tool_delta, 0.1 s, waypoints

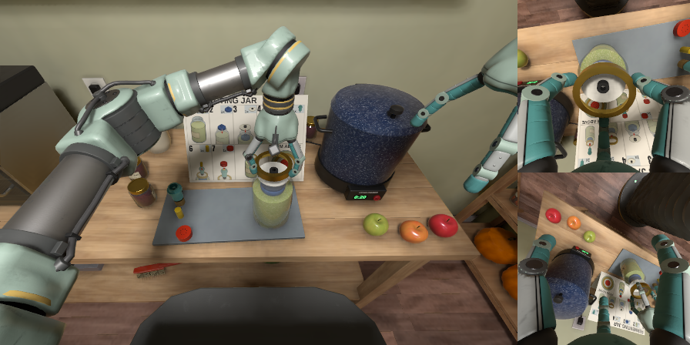R 314 211 252, 0 100 0, -100 0 -1, 142, tips 0 -82 147, 71 41 147, -71 41 147. L 36 375 386, 0 100 0, -92 0 -40, 86, tips 0 52 147, 44 -25 147, -43 -25 147. Base. Camera 618, 0 73 69, 100 0 0

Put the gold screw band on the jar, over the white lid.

R500501500500500500500 L501499505500500499485t500490499i485508498m515508498 B500500500
